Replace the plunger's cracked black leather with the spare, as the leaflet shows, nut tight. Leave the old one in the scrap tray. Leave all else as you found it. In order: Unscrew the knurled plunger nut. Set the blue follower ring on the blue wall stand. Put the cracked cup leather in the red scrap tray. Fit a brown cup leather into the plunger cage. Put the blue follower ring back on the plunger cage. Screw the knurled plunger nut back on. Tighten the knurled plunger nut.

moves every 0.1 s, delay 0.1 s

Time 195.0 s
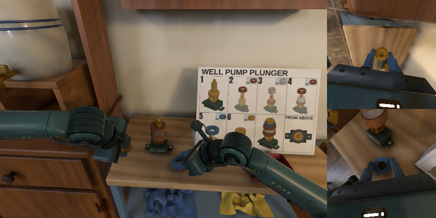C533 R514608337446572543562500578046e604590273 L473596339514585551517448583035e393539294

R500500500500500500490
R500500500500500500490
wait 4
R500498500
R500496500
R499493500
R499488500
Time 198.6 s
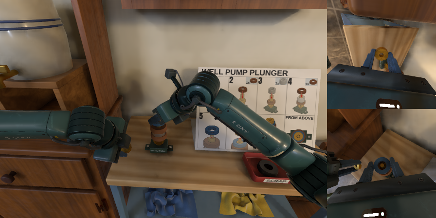C533 R496577354450572548569500572046e583574298 L473596339514585551517448583035e393539294

R501507500
R500505500
hold
hold
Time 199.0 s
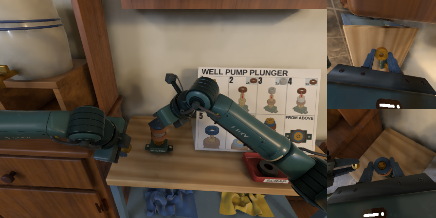C533 R496580354450572548569500572046e583576297 L473596339514585551517448583035e393539294

R500500500499500500522
hold
hold
hold
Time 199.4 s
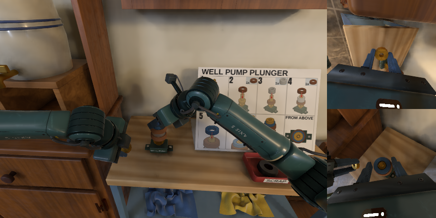C533 R496580354450572548569500572064e583576297 L473596339514585551517448583035e393539294

hold
hold
R500499500
R500496500
R500492500
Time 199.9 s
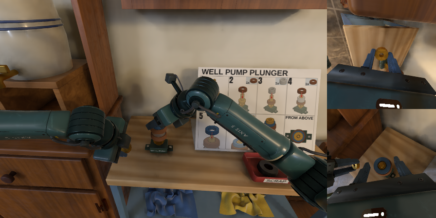C533 R496580354450572548569500572068e583575297 L473596339514585551517448583035e393539294

R500488500
R509484497500503500500 L500495499499499500500
R524482492501508500500 L501487499496497500500
R539485486501513500500 L506477498492494500500
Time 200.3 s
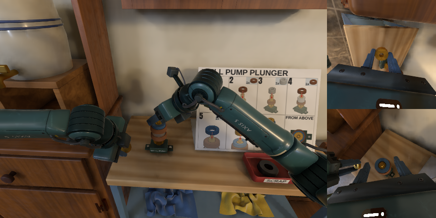C533 R501573353452572551573500569068e586573297 L473593339513586549515450585035e394538294

R548493482500515500500 L514469497489492501500
R552499481500515500500 L523466498486491501500
R554501480500514500500e536507474 L532468500485490501500e541476524
R554501480500514500500 L535472508484489501500
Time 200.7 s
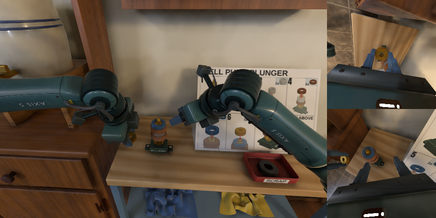C533 R522572345464571560586500552068e601574289 L482580338506594533504467594035e406529302

R552500481500514500500 L533476519484489501500
R543503484500512500500 L529479527485489500500
R530507489500509500500 L527482530486489501500
R517507494500506500500 L522490527487490501500
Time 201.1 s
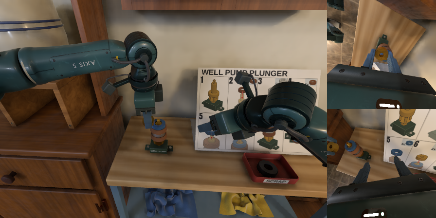C533 R540573338474571566593500536068e612575278 L495571348501599511489489599035e427525310

R507504497 L515504518490492500500
L506513510494495500500
L501513504
L500510501
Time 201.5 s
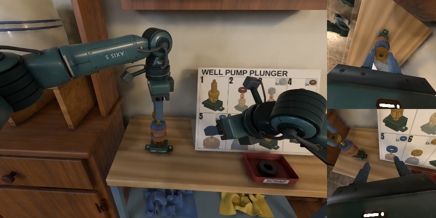C533 R542574337476571567594500534068e614576276 L499574353500600500481500598035e436527312

L500507501500500500500
L500506501
L500507500
L500507500
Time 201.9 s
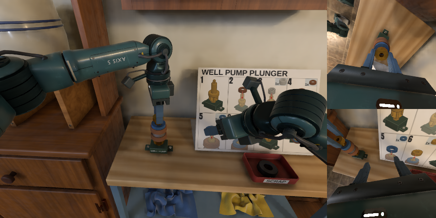C533 R542574337476571566594500534068e614576276 L500577353500600500482500598035e436529313

L500506500
L500504500
hold
hold
L499502500500505500500
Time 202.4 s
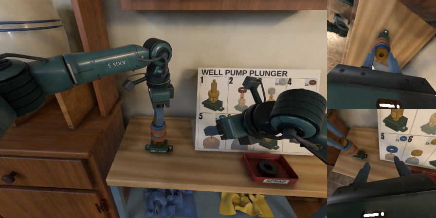C533 R541574337476571567594500534068e614576276 L500579353500600500481500598035e436530313

L499502500500513500500
L499502500500523501500
L499502500500532501500
L499502500500543500500
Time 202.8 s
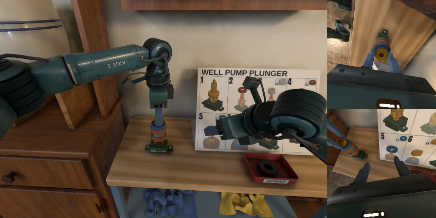C533 R541574337476571567594500534068e614576276 L500579353500600500505500600035e436530313

L499502500500553500500
L499502500500557501500
L499502500500557501500
L499502500500557500500
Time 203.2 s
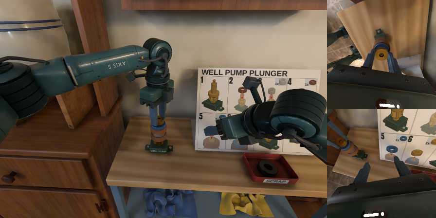C533 R541574337476571567594500534068e614576276 L500579353500600500564500577035e436531313

L499502500500558500500
L499502500500558500500
L499502501500558500500
L499502501500558500500
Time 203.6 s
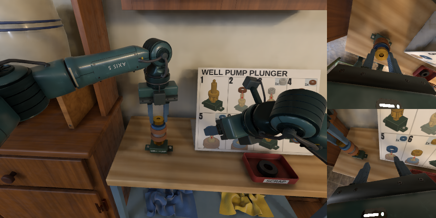C533 R541574337476571567594500534068e614576276 L500579353500600500600500494035e436533314

L499502501500558500500
R500500501 L500502500500558500500
L500502500500558500500
L500502500500558500500
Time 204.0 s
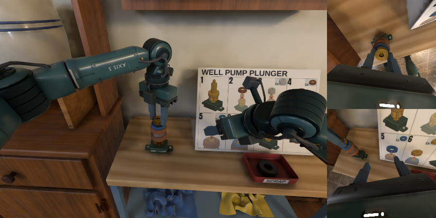C533 R541574338476571567594500534068e614576276 L500579353500600500563500422035e436534314

L500502500500557500500
L500502500500558500500
L500502500500558500500
L500502500500558500500
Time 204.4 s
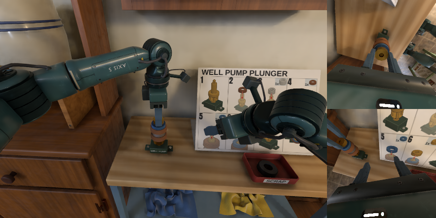C533 R542574338476571567594500534068e614575276 L500579353500600500496500400035e436535314

L500502500500557500500
L500502500500557500500
L500502500500558500500
L500502500500558500500
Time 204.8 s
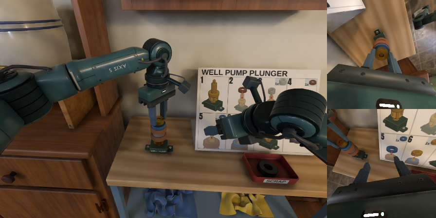C533 R541574338476571567594500534068e614576276 L500579353500600500417500444035e436535314

L500502500500558500500
L499502500500558500500
L499502500500558500500
L499502500500557500500
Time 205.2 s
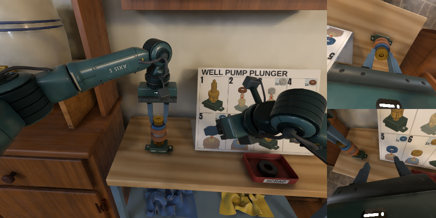C533 R542574338476571567594500534068e614576276 L500579353500600500403500524035e436536314

L499502500500554500500
L499502500500535500500
L499502500500514500500
hold
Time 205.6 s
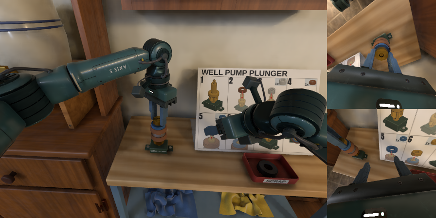C533 R541574338476571567594500534068e614576276 L500579353500600500433500574035e436536314

hold
L500500500
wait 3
L499501500500497500514
L499502500500492500511
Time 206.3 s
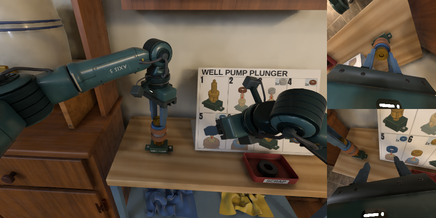C533 R542574338476571566594500534068e614575276 L500579353500600500434500575035e436536314

L500502500500481500500
L500501500500469500500
L500500499500457500500
L500499500500448500500
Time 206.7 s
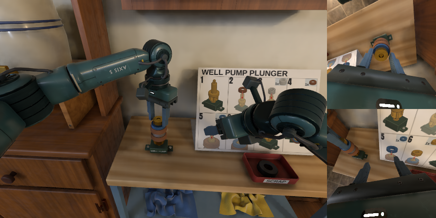C533 R542574338476571567594500534068e614575276 L500580353500600500413500549046e436536314

L500499500500443500500
L500500500500442500500
L500500500500442500500
L500500500500443500500
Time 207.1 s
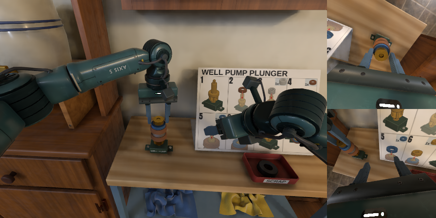C533 R541574338476571567594500534068e614576276 L500580353500600500405500470046e436536314

L500500500501443500500
L500500500501442500500
L500499500500442500500
L500500500500443500500
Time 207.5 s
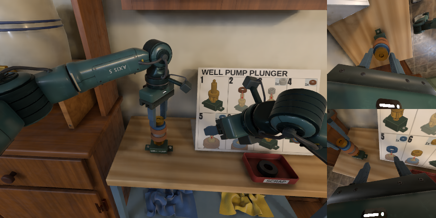C533 R541574338476571567594500534068e614576276 L500580353500600500449500414046e436536314

L500500500500443500500
L500500500500443499500
L500500500500442499500
L500500500500442500500
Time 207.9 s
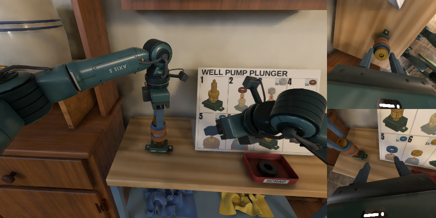C533 R542574338476571567594500534068e614576276 L499579353500600500539500408046e436535314

L500500500500442500500
L501500500500443500500
L500500500500442500500
L500499500500443500500e499495499
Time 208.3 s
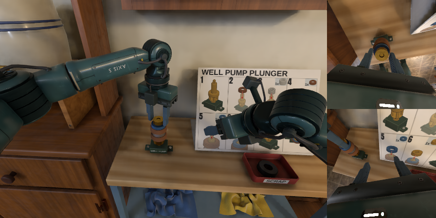C533 R541574338476571567594500534068e614576276 L500579353500600500595500468046e436535314

L500499500500443500500
L500499500500443500500
L500501500500442500500
L500500500500442500500
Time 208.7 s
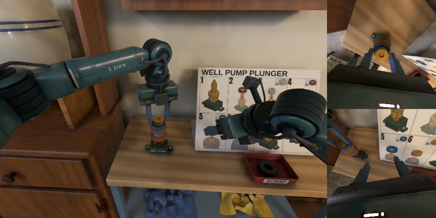C533 R542574338476571567594500534068e614576276 L500579353500600500592500539046e436533314

L500500500500442500500
L500500500500443500500
L500500500500443500500
L500499500500447500500
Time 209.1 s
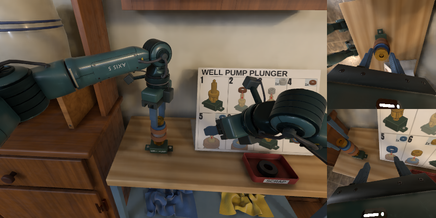C533 R542574338476571566594500534068e614576276 L500579353500600500522500597046e436532314

L500500500500465500500
L500500500
L500500500500498500500
hold
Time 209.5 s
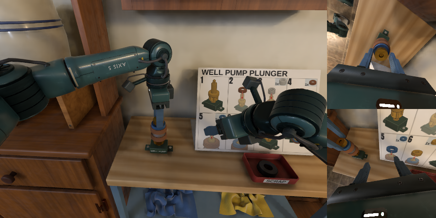C533 R542574338476571567594500534068e614576276 L500579353500600500481500598046e436532314

hold
L500500500500500500460
L500500500500500500460
L500500500500500500460
L500500500500500500464
L500500500500503500500
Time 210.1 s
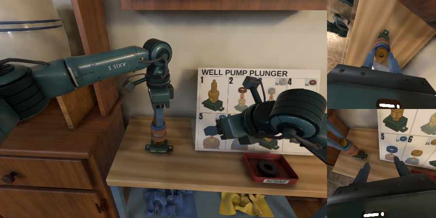C533 R542574338476571567594500534068e614576276 L500579353500600500481500598035e436532314

L500500500500518500500
L500500500500534500500
L500500500500547500500
L500500500500554500500
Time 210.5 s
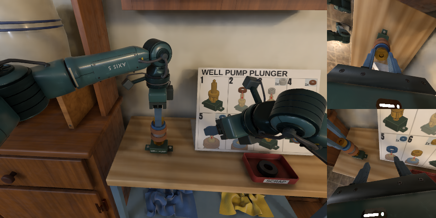C533 R542574338476571566594500534068e614576276 L500579353500600500514500599035e436533314

L500500500500557500500
L500500500500558500500
L500500500500558500500
L500500500500557500500
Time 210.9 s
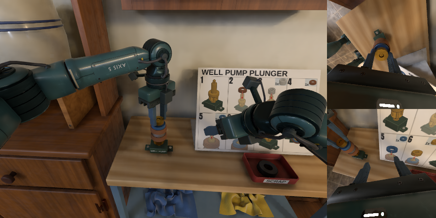C533 R542574338476571566594500534068e614576276 L500579353500600500582500557035e436534314

L500500499500558501500
L500500499500558501500
L500500499500558500500
L499500499500557501500
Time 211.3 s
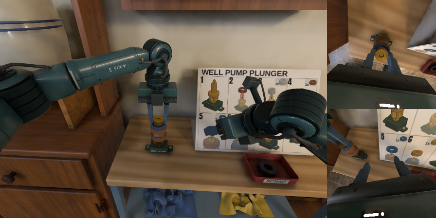C533 R542574338476571566594500534068e614576276 L500579353500600500597500476035e436535314

L499500499500557501500
L499500500500558501500
L499500500500558501500
L499500500500558501500
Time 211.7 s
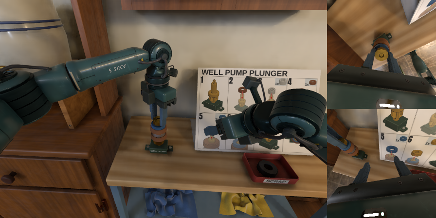C533 R541574338476571566594500534068e614576276 L500579353500600500548500412035e436535314

L499500500500558501500
L499500500500558501500
L499500500500558501500
L499500500500557501500
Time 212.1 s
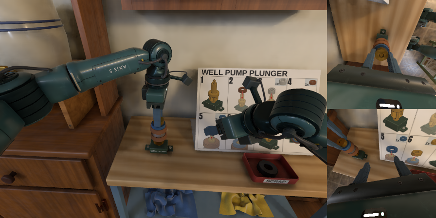C533 R541574338476571566594500534068e614576276 L500579353500600500466500406035e436536314

L499500500500557500500
L499500500500557500500
L499500500500558500500
L499500500500557500500
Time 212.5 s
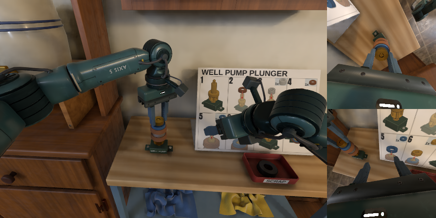C533 R541574338476571567594500534068e614576276 L500580353500600500412500453035e436536314

L499500500500557500500
L499500500500558500500
L500500500500558500500
L500500500500554500500
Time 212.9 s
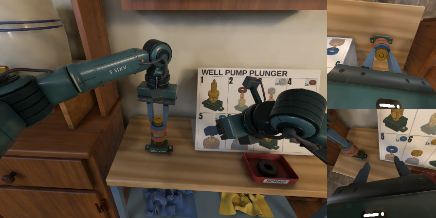C533 R541574338476571566594500534068e614576276 L500580353500600500410500543035e436537314

L500500500500534500500
L500500500500514500500
hold
hold
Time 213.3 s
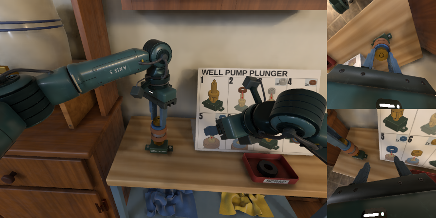C533 R542574338476571567594500534068e614576276 L500580353500600500435500576035e436537314

L500500500500497500514
L500500500500492500511
L500500500500481500500
L500500500500469500500
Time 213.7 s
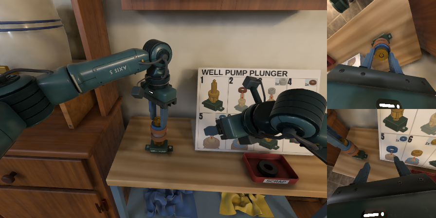C533 R541574338476571567594500534068e614576276 L500580353500600500431500572044e436537314

L500500500500456500500
L500500500500447500500
L500500500500444500500
L500500500500443500500
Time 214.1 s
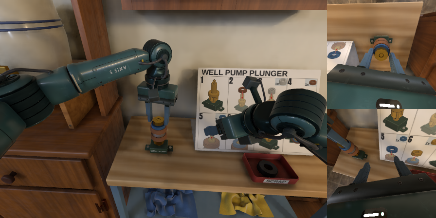C533 R542574338476571567594500534068e614576276 L500580353500600500401500511046e436537314

L500500500501443500500
L500500500501443500500
L500500500500443500500
L500500500500442499500
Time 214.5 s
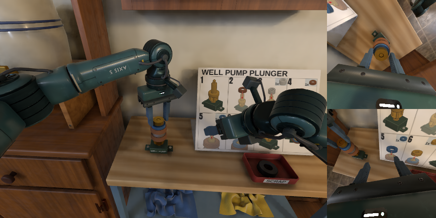C533 R542574338476571567594500534068e614576276 L500580353500600500425500434046e436536314

L500500500500442500500
L500500500500442500500e499495499
L500500500500443500500
L500499500501442500500
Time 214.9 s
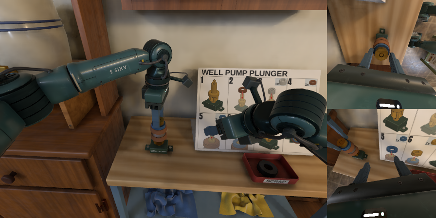C533 R542574338476571566594500534068e614576276 L500580353500600500488500401046e436536314

L500500500500442500500
L500500500500443499500
L500500500500443499500
L500500500500442500500
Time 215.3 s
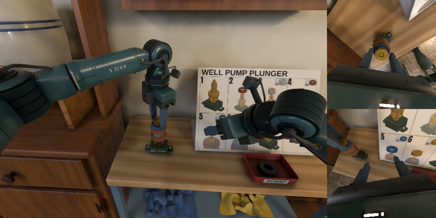C533 R542574338476571566594500534068e614576276 L500580353500600500566500425046e436535314

L500500500500442500500
L500500500500443500500
L500500500500443500500
L500500500500443500500
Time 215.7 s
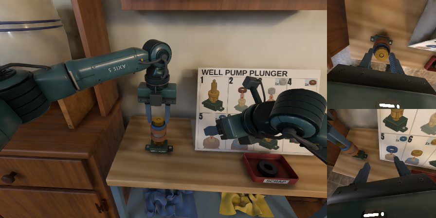C533 R541574338476571566594500534068e614576276 L499580353500600500600500509046e436534314

L500500500500442500500
L500500500500442500500
L500500500500442500500
L500500500500443500500
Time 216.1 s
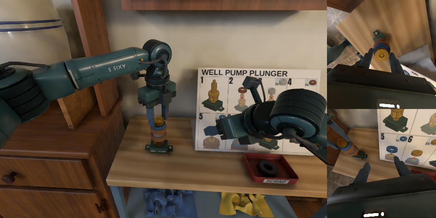C533 R542574338476571566594500534068e614576276 L500580353500600500560500580046e436533314

L500500500500443500500
L500500500500447500500
L500500500500465500500
hold
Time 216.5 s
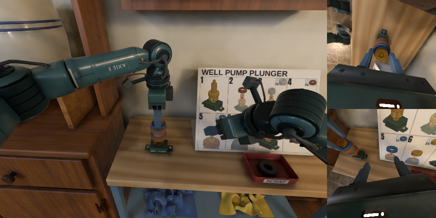C533 R542574338476571567594500534068e614576276 L500580353500600500493500600046e436533314

hold
hold
L500500500500500500460
L500500500500500500460
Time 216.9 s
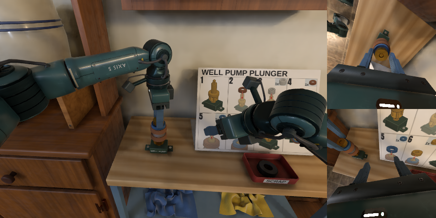C533 R542574338476571567594500534068e614576276 L499580353500600500481500598042e436532314

L500500500500500500460
L500500500500500500465
hold
hold
L500500500500510500500
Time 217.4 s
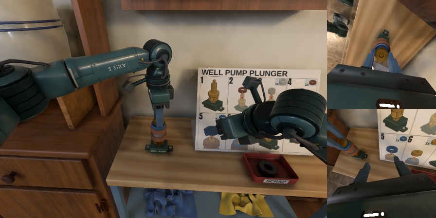C533 R542574338476571567594500534068e614576276 L500580353500600500481500598035e436533314

L500500500500526500500
L500500500500541500500
L500500500500551500500
L500500500500556500500
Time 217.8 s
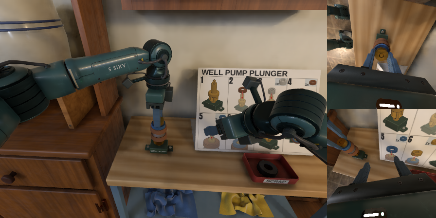C533 R542574338476571566594500534068e614576276 L500580353500600500524500597035e436533314

L500500500500558500500
L500500500500558500500
L500500499500558501500
L500500499500558501500
